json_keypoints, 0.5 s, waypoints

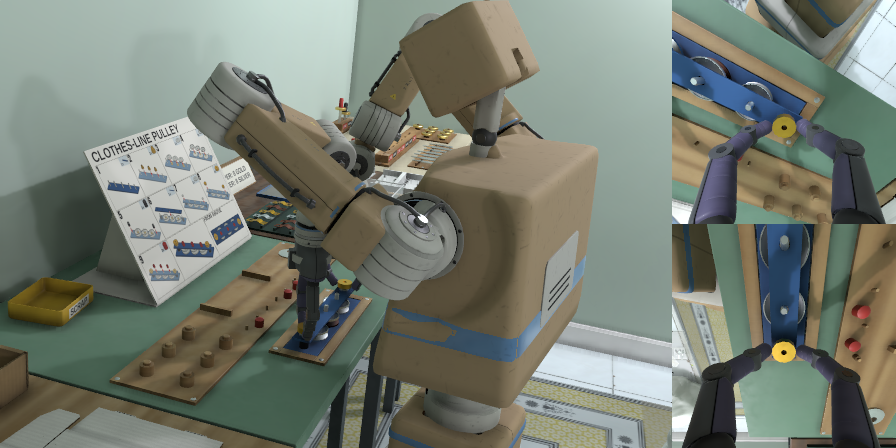R 297 -112 47, 0 0 -100, 99 15 0, 28, tips 0 -23 146, 0 22 146. L 259 96 47, 0 0 -100, -66 75 0, 27, tips 0 22 146, 0 -21 146. Base. Camera -325 1147 635, 44 -84 -32, -87 -49 9
{"right": {"points": [297.5, -112.0, 166.9, 273.5, -115.9, 47.0, 320.8, -108.7, 46.8], "thumb": [0.0, -22.5, 145.7], "index": [0.0, 22.0, 146.4]}, "left": {"points": [258.9, 96.7, 166.7, 243.3, 114.1, 46.7, 274.5, 78.8, 46.8], "thumb": [0.0, 22.5, 146.4], "index": [0.0, -21.3, 146.4]}, "base": [0.0, 0.0, 0.000]}

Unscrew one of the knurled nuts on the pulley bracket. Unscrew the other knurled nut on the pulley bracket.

{"right": {"points": [297.2, -111.6, 168.3, 279.5, -92.0, 48.3, 314.5, -132.1, 48.4], "thumb": [0.0, -25.2, 145.8], "index": [0.0, 24.0, 146.4]}, "left": {"points": [258.7, 96.7, 168.6, 266.5, 123.0, 48.6, 251.2, 70.1, 48.6], "thumb": [0.0, 26.2, 146.4], "index": [0.0, -26.1, 146.5]}, "base": [0.1, 0.0, 0.000]}
